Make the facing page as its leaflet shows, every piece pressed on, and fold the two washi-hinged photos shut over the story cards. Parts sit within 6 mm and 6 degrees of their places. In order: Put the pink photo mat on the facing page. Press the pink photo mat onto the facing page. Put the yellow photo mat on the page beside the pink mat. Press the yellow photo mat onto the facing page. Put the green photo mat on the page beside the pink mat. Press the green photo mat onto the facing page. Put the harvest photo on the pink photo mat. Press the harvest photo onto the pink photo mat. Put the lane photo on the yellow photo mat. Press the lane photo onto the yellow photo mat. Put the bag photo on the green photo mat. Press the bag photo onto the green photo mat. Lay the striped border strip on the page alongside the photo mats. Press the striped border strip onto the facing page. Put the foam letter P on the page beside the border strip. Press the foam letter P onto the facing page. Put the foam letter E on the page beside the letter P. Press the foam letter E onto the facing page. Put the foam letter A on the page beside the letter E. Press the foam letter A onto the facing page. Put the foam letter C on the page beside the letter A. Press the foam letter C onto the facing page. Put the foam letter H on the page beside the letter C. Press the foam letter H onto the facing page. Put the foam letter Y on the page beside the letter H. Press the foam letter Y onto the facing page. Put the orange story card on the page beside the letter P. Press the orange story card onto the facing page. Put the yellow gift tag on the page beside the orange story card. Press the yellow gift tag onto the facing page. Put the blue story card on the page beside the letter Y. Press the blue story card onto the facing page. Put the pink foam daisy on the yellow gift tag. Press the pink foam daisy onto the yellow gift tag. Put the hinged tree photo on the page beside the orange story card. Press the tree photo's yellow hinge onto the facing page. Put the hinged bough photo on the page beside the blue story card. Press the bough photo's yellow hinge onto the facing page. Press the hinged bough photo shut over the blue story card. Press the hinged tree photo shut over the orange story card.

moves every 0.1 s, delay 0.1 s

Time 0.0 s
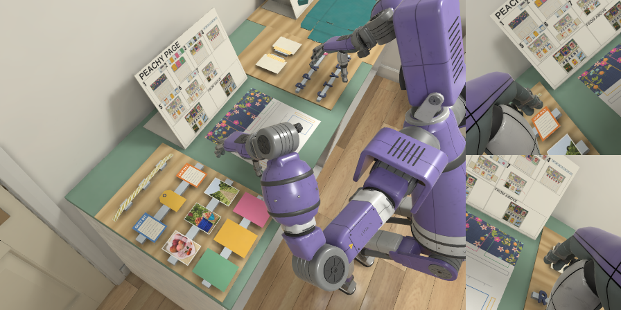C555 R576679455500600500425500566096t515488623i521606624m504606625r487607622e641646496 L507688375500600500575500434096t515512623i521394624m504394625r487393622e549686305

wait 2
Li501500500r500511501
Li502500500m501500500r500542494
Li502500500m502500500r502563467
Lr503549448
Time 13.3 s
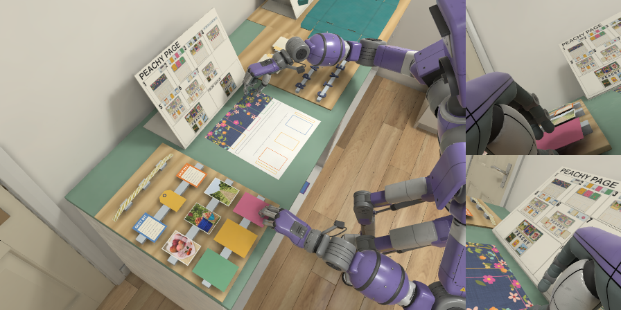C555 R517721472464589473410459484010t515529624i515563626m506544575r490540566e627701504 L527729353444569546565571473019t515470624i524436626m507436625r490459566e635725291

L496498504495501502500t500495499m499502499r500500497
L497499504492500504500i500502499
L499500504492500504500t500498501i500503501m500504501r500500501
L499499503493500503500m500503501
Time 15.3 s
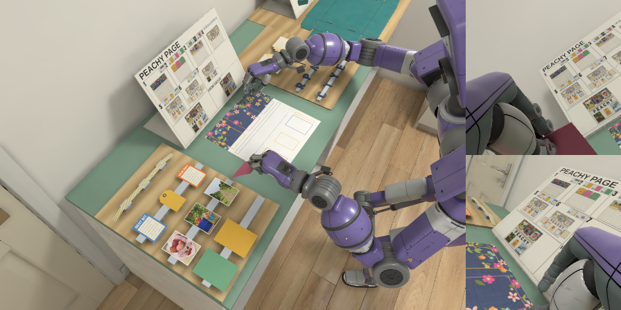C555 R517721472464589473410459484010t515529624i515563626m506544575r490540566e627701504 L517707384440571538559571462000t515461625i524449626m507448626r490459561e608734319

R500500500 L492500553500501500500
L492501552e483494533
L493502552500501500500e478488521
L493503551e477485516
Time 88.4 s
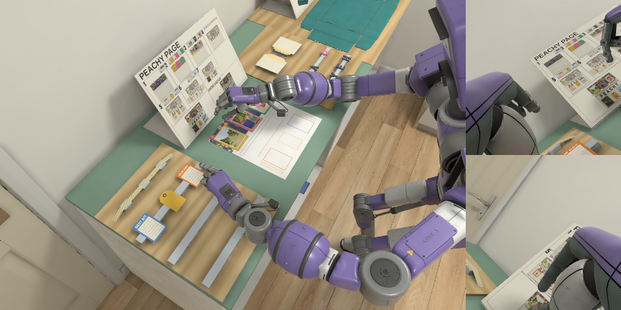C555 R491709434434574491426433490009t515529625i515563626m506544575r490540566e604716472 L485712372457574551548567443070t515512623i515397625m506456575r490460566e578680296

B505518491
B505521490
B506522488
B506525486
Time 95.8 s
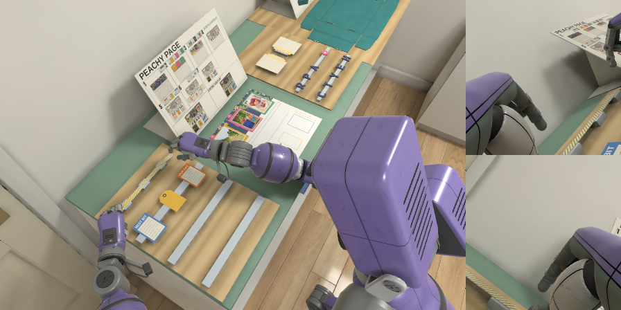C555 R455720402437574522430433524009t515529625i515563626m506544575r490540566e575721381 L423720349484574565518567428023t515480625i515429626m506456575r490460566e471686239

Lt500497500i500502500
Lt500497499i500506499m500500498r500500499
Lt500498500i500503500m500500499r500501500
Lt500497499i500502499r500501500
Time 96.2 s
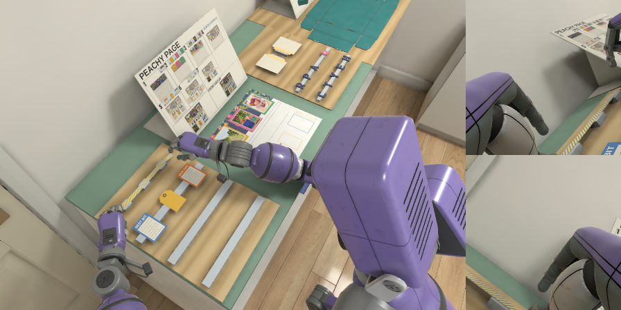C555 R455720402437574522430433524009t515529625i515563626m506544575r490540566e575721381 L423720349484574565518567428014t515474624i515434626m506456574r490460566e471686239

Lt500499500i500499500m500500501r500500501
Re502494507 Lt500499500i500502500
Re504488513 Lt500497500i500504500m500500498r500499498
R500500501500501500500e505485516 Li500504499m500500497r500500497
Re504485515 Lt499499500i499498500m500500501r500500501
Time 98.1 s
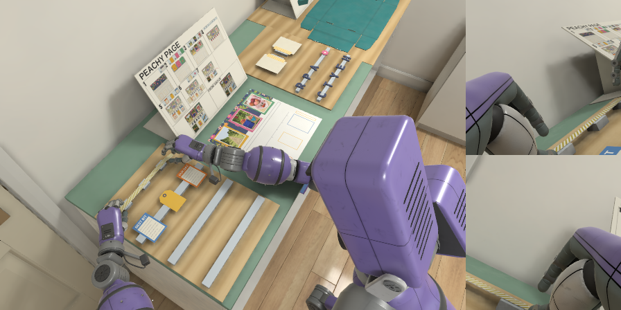C555 R448727404429569514438429534009t515529625i515563626m506544575r490540566e571719380 L420727357494569572528571435009t515470624i515436625m506456574r490460566e472695251

R497503502 L497504502
R497501503 L497502502
R496500503 L496499502
R496499502501499500500 L496498502500501501500
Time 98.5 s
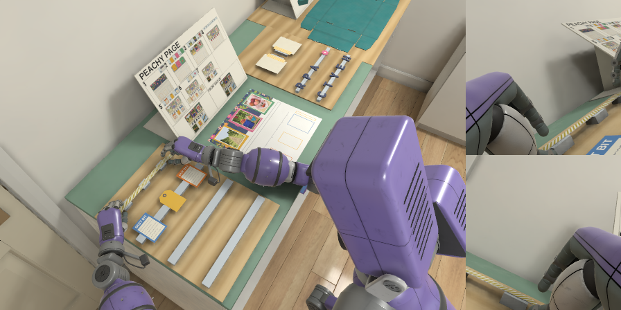C555 R447729405428569513438429534009t515529625i515563626m506544575r490540566e570720379 L419729358494569572528571435009t515470624i515436625m506456574r490460566e473696254

R496497501507496500500 L497497502498502506500
R497496501513492499500 L498497502496503510500
R497496501515490499500 L498496502496504512500
R499497501515489499500 L499497502496505513500
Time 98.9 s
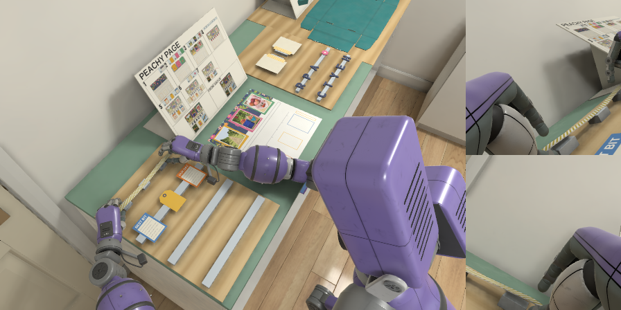C555 R445728405428567516436426523010t515528625i515563626m506544575r490540566e569716382 L417728359490570571521571433010t515471624i515436625m506456574r490460566e472694256

R499497500515489499500 L500497501496505513500
R500497500515489499500t500502500 L500497500496505513500
R500498499516489499500 L501498500496505513500t501496499i501503499m500500499r500500499
R500498499516489499500i500498500 L501498500496505513500t500498500i500501500m500501500r500501500
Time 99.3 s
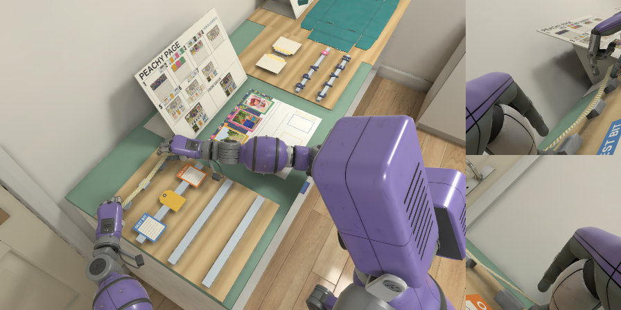C555 R445727405426564519434425496010t515529625i515563626m506544575r490540566e569708388 L417727359482571568502569428009t515471624i515436625m506456574r490460566e472692257

R500499499515489498500t500502500 L501498500496504512500t500498500i500501500r500500499
R501499499515489498500t500503500i501497500 L501499499496504512500t500498500i500502500m500500498r500500498
R502500499515490499500t500506499i501495499m500500499r500500499 L501500499496505512500t500498500i500502500m500499500r500500501
R502500499515490499500t499503500i500497500r500500501 L501500499496505513500r500500501
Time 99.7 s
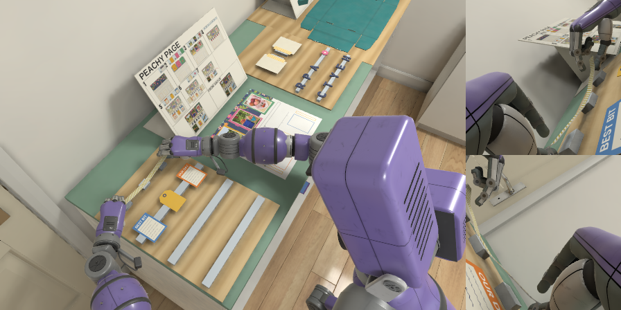C555 R445726405424561522435430469006t515532625i515561626m506544575r490540566e568701393 L417726359473571565485563424005t515468624i516438625m506457574r490460565e471691256

R502500499516489499500t500503499i500497499r500499500 L502499500496505513500t500497499i500502499m500500499r500500499
R501500499515489499500t500504499i500496499m500500498r500500498 L502499499496504513500t500497501i500503501m500500501r500500501
R501501498515489498500t500501500i500499500m500500501r500500499 L502500499496504512500t500497501i500502501r500500501
R501500498515489498500t500503499i500497499m500500499r500501499 L502500499496505512500i500503501r500500501
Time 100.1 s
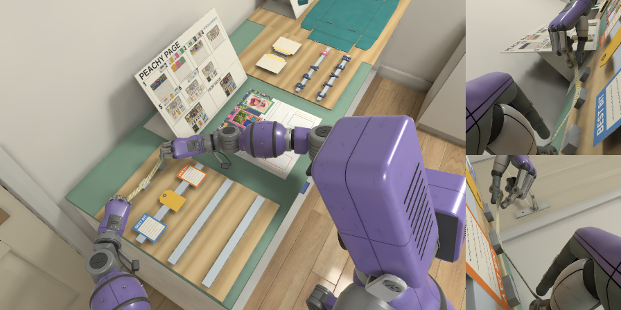C555 R445726405421556523442441444000t515537624i516556625m506544573r490540565e567696394 L417726359464569563468554422001t515465624i516441625m506456573r490460565e471689255

R501500498515490499500m500500498r500501498 L502500500496505512500t500496499i501504499m500500499r500500499
R501500499514490499500t500503501i500498501m500500501r500500501 L502500501496504512500t500495498i501506498m500500497r500500497
R500500500509494499500 L501500501497503508500t500495500i501505500m500501500r500500501
R501500501t500502501i500498501 L500499499i500502501r500500501
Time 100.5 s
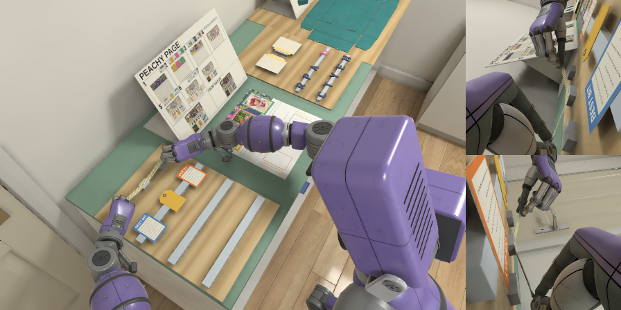C555 R446726404418553523451456425000t515539624i516554625m506544572r490541564e564691395 L418726359456565561454542422000t515461624i517445625m506456573r490460565e470688255

R501497501500500500500t500502499i501497499 L500497499t500501500i500499500
R501493501t500506498i501493498m500500498r500500499 L499493499t500498498i500502498m500500499r500500498
R500488501i501494498m500500497r500500497 L499488499m500500497r500500497
R501484501m500500497 L499484499t500495499i500506499r500500497
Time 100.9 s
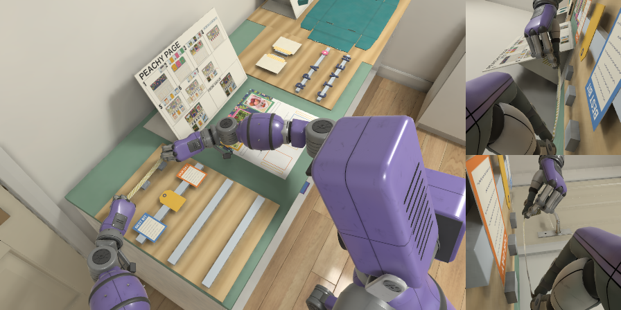C555 R446725404418552523452459422000t515540624i517553626m506544574r490540565e565690395 L418725358455565561452540422000t515460624i517446625m507457574r490460566e470687254

R501479501m500500497r500500497 L499479498m500500497r500500497
R501477501m500500497r500501498 L499477498m500500497r500499498
R501485502t500504499 L499485499i501505498
Lm500499499r500499499
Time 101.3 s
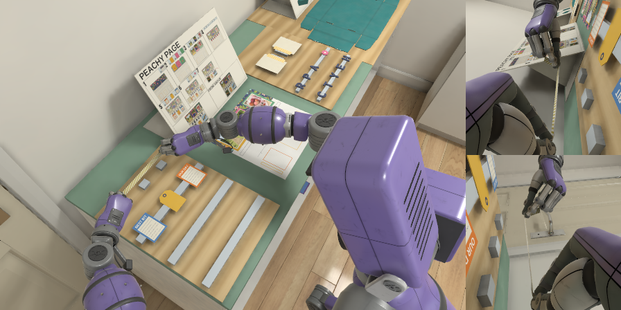C555 R446718404418552523452459423000t515541624i516554626m506544570r490540562e566685397 L418717358455565561452540422000t515460624i516446626m507457570r490460562e469682252

R500499501m500500499
hold
R502499499 L502499498
R512498493 L512497492
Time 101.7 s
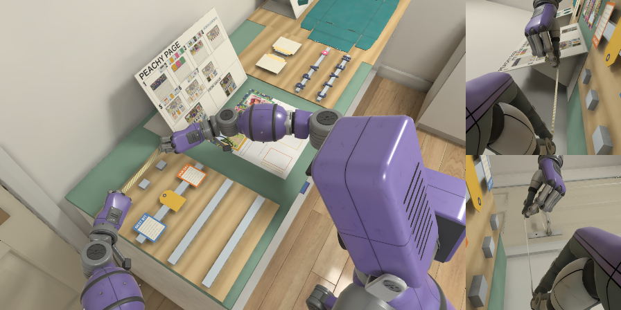C555 R446715405418552523452459423000t516541625i516554626m506544568r490541561e566684398 L417715358455565561452540422000t515459624i516446626m507456569r490459561e469681252

R524497486 L524496485m500500499
R531495482 L531495481
R530495482 L530495481
R518498488 L518497488
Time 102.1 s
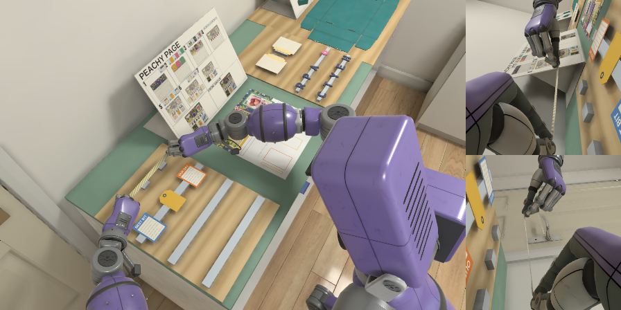C555 R454714400418552523452459423000t516541625i516554626m506544568r490541561e576683403 L426714353455565561452540422000t515459624i516446626m507456568r490459561e469679242

R506500496
hold
hold
hold
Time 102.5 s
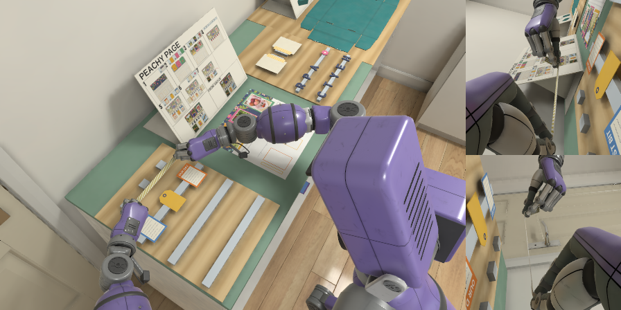C555 R459713397418552523452459423000t516541625i516554626m506544568r490541561e581682404 L430713350455565561452540422000t515459624i516446626m507456568r490459561e470677237

B500498500
B499496500
B499492501
B499489501
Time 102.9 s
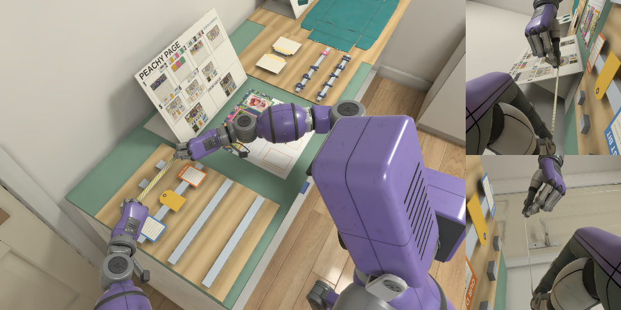C555 R459713397418552523452459423000t516541625i516554626m506544568r490541561e582682405 L431713350455565561452540422000t515459624i516446626m507456568r490459561e470677238

B499486501
B498484502
B497480502
B497477502
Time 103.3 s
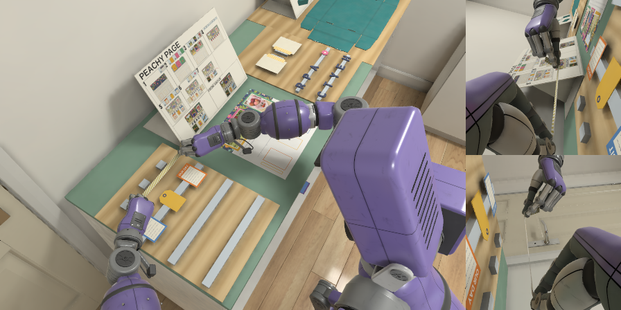C555 R463713401418552523452459422000t516541625i516554626m506544568r490541561e585682409 L434713354455565561453540422000t515459624i516446626m507456568r490459561e474677241

B497474502
B497472503
B497471503
B496468503
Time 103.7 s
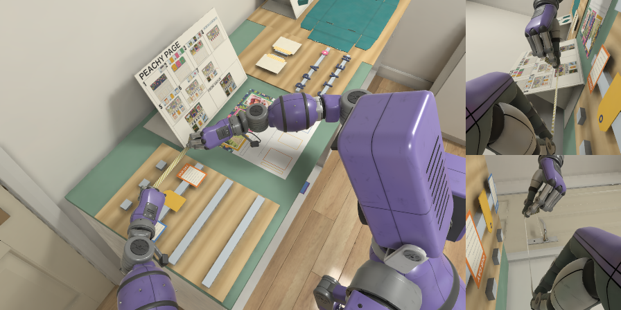C555 R469713408418552522453459422000t516541625i516554626m506544568r490541561e591682417 L441713361454565561453540421000t515459624i516446626m507456568r490459561e482677248

B496466503
B496464504
B496463504
B495462504
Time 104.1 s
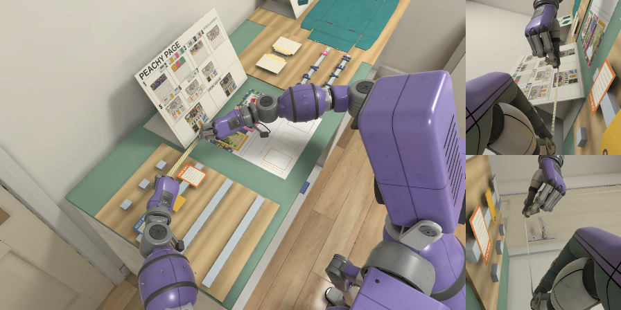C555 R478713417417552521454459422000t516541625i516554626m506544568r490541561e600682427 L450713370454565560454540421000t515459624i516446626m507456568r490459561e492677258

B495460503
Rt499504499r500500499 B495460504
B495460504
B495460504
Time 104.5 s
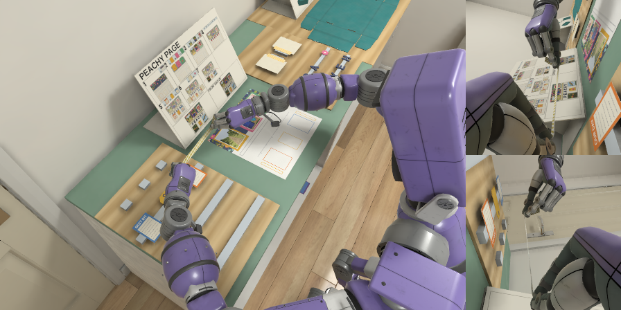C555 R487713428417552520455459421000t515541625i516554626m506544568r490541561e609682440 L460713381453565560455540421000t515459624i516446626m507456568r490459561e503677269

B495460504
B496459504
B496460504
B495460503
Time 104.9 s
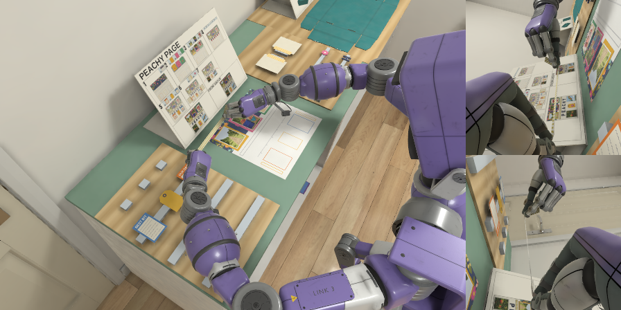C555 R497713439417552519456459421000t515541625i516554626m506544568r490541560e619682452 L471713391452565559456540420000t515459624i516446626m507456568r490459561e515677280

B495462503
B496463504
B496465504
B496467503
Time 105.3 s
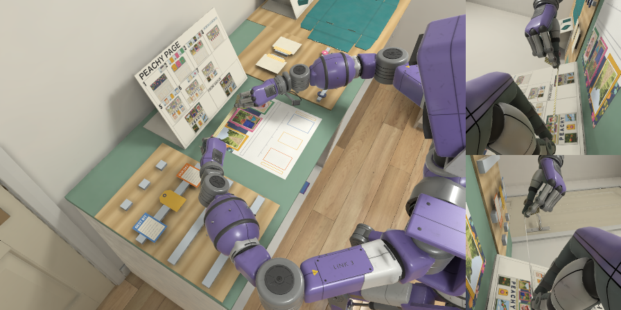C555 R507713451417552518456459420000t515541625i516554626m506544568r490541560e628682465 L481713403452565559457540420000t515459624i516446626m507456568r490459561e526677292

B496469503
B497471503
B497473502
B497476502
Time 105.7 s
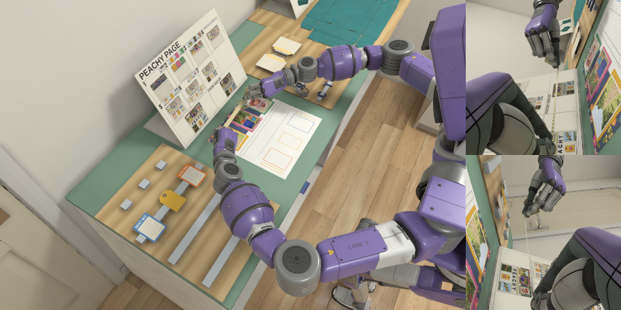C555 R514713460417552518457459420000t515541625i516554626m506544568r490541560e636682475 L489713411451565558457540419000t515459624i516446626m507456568r490459561e535677301

B497479502
B498481502
B498483502
B498486501
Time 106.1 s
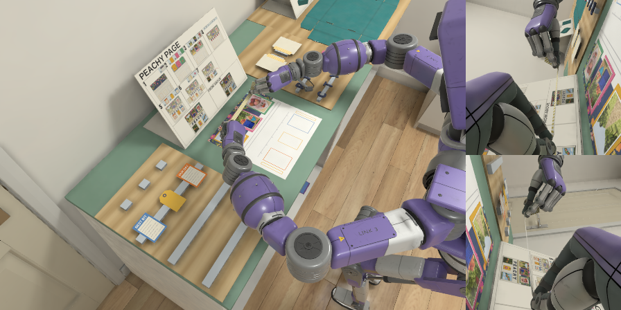C555 R520713466416552517458459419000t515541625i516554626m506544568r490541560e641682482 L494713418451565558458540419000t515459624i516446626m507456568r490459561e541677308

B499490501
B499494501
B500497501
hold
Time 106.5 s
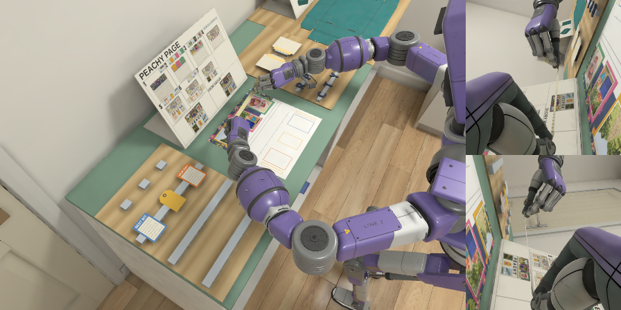C555 R522713470416552517458459419000t515541625i516554626m506544568r490541560e643682486 L497713421451565558458540419000t515459624i516446626m507456568r490459561e545677311

hold
hold
hold
hold
R508504499502501499500 L507504500500501500500
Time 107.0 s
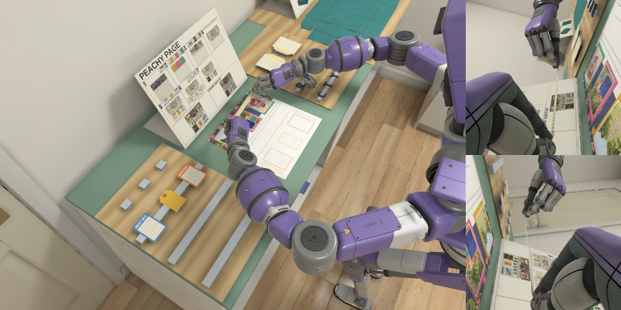C555 R522713470416552517458459419000t515541625i516554626m506544568r490541560e643682486 L497713421451565558458540419000t515459624i516446626m507456568r490459561e545677311

R517508497504501498500 L515508500
R526512496506502496500 L523512499500502500500
R531515496508502495500 L526515499500503500500
R531518496508502495500 L526518499500503500500
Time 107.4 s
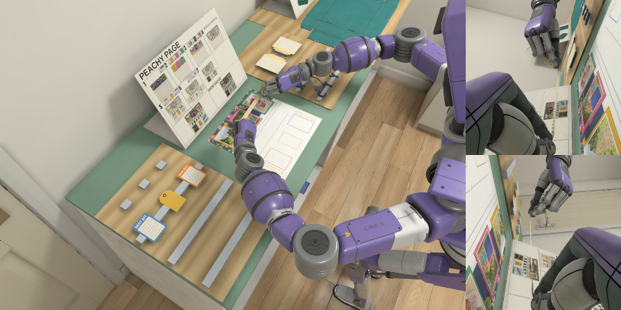C555 R530717469419554522455466418000t515541625i516554626m506544568r490541560e649680488 L504717421452565559456540420000t515459624i516446626m507456568r490459561e545678309

R529521496508502496500 L524520499500503500500
R522521497507502496500 L517520499
R514520498505502497500 L511519499500502500500
R506515499503501498500 L504515499
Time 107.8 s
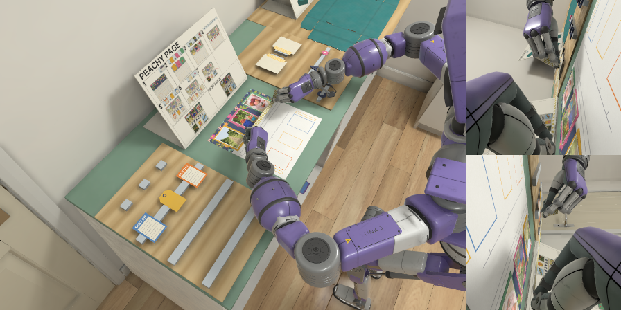C555 R541725468423556530451477416000t515541625i516554626m506544568r490541560e657677490 L513725421454565561453540421000t515459624i516446626m507456568r490459561e547683306

R502512500t499502499i501495498 L500513499
R501507501t499501500i500498500 L499508500
R500503501t500499500i500501500 L500503500
Rt500498500
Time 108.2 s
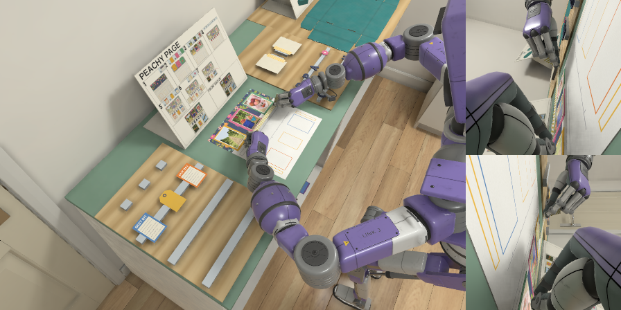C555 R542729468423556532450479416000t515541625i516555627m506544568r490541560e657680490 L513729421454565561453540422000t515459624i516446626m507456568r490459561e548688307

Rt500497500i500501499
Rt499498500i499504500
Rt499494500i499508499m500500501r500500501
Rt499492499i499513499m500500503r500499503
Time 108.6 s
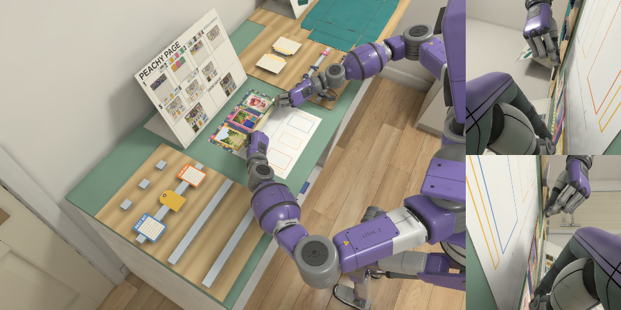C555 R542729468424556532450479416000t516538625i516555626m506544568r490541560e657680490 L513729421454565561453540422000t515459624i516446626m507456568r490459561e548688307

Rt499491499i499511497m500500504r500499504
Rt498492500i499509498m500500502r500499504
Rt498495501i500502500m500500503r500500503
R502500503501500499500t499497501i500501501
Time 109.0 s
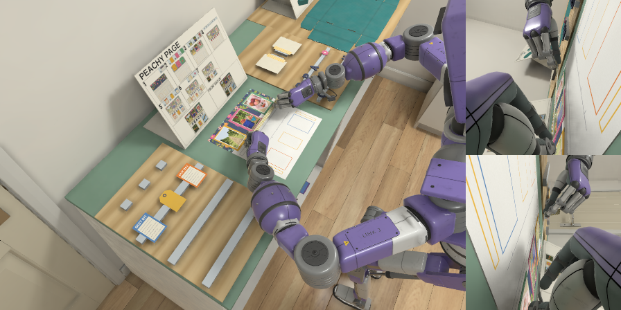C555 R542729467423556532450479416008t516533623i515567624m506544572r490540565e657680490 L513729421455565561453541422000t515459624i516446626m507456568r490459561e548688307

R504500506502500499500i500494502
R506499510503500498500t499502500i501500500r500500499
R507499511504500498500t499504499i500498499m500500497r500500497
R508497513505500497500t500505499i500498499
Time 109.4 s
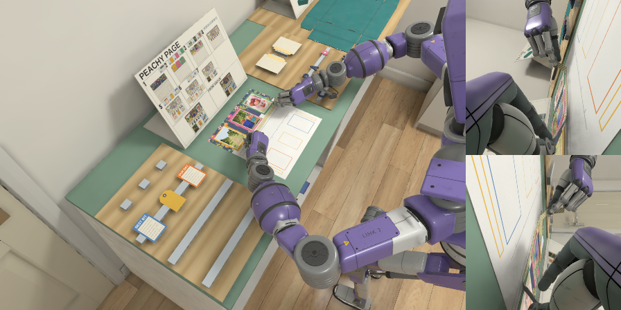C555 R544729471425556534449483415007t515533624i516565625m506544574r490540565e658677491 L513729421454565561453540422000t515459624i516446626m507456568r490459561e548688307

R510496515505500496500t500498501i500498501m500500501r500500502
R510492517506500496500i500498501r500500503
R510491516505501496500t500494501i500501500
R506492511499506495500
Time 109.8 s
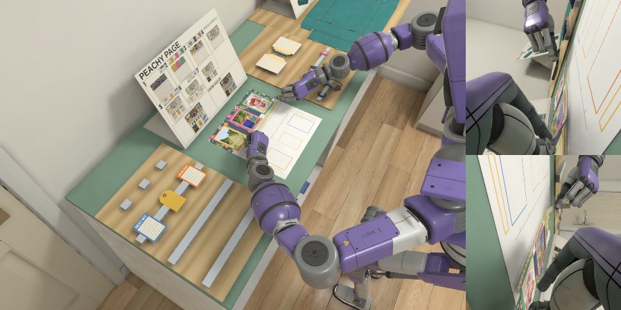C555 R548727477427557538449492414006t515533625i516563626m506543574r490540566e660669492 L513729421454565561453540422000t515459624i516446626m507456568r490459561e548688307

R501495504493512494500
R499496500490515494500
R499496500489515494500
R499496501489515494500
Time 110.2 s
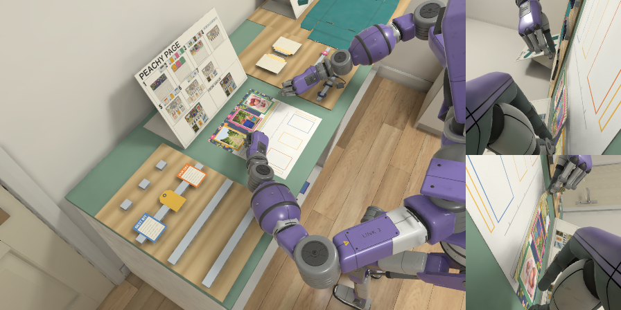C555 R549725479439566543435489425010t515529625i516565625m506544574r490540566e657659491 L513729421454565561453540422000t515459624i516446626m507456568r490459561e548688307

R499496500490515494500
R499496500490515494500
R499495501490515494500
R499495501490515494500e490487494
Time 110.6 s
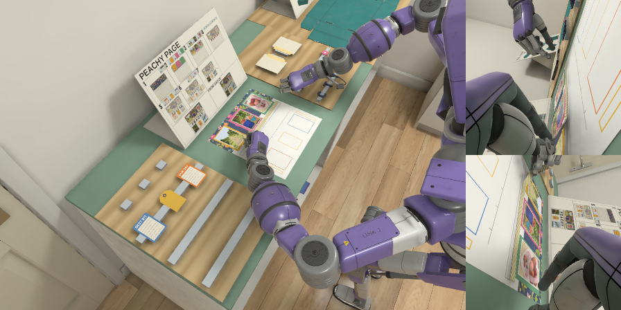C555 R549724480455578544419485444010t515529625i516565625m506544574r490540566e652651488 L513729421454565561453540422000t515459624i516446626m507456568r490459561e548688307

R499496501489515494500e493492496
R500496501489515494500e493493496
R500495501490515494500e495495497
R501497500490515494500e496501499
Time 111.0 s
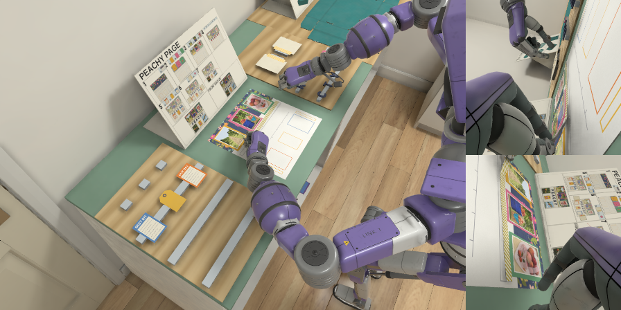C555 R550722480472588539407486465010t515529625i516565625m506544574r490540566e649646486 L513729421454565561453540422000t515459624i516446626m507456568r490459561e548687307

R501498499490514494500e497503500
R501498500489514494500e497506501
R501499500489515494500e498509502
R501500500490515494500e498514503
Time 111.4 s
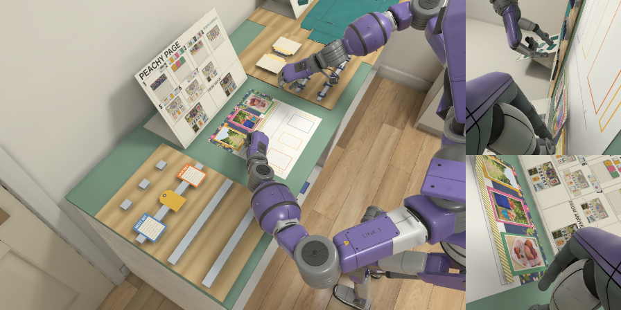C555 R551722480487595529401491488010t515529625i516565625m506544574r490540566e647647486 L513729421454565561453540422000t515459624i516446626m507456568r490459561e548687307

R501501500490515494500
R501501500489515494500
R500501500489515495500
R501502500489515494500
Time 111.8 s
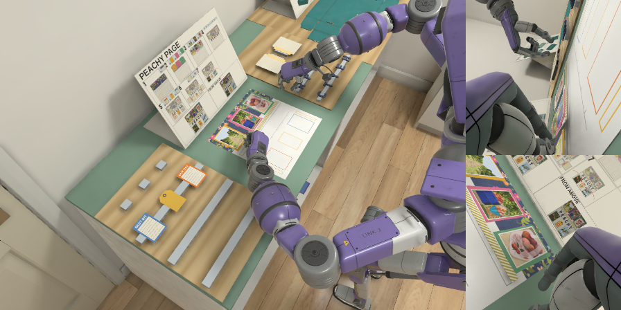C555 R552722479501599515401499511010t515529625i516565625m506544574r490540566e645650486 L513729421454565561453540422000t515459624i516446626m507456568r490459561e548688307

R501502500490515494500
R500502501490515494500
R499502501491514495500
R499501501494509497500
